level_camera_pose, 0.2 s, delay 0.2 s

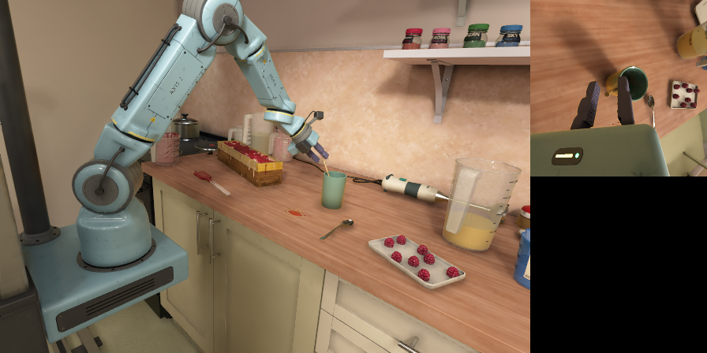R 191 210 893, 75 65 13, 56 -51 -66, 28. Base. Camera 1269, 2 31 95, 100 -5 0
R548553473575565513556449434028 B500500500

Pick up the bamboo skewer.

R548552473575565513556449434000
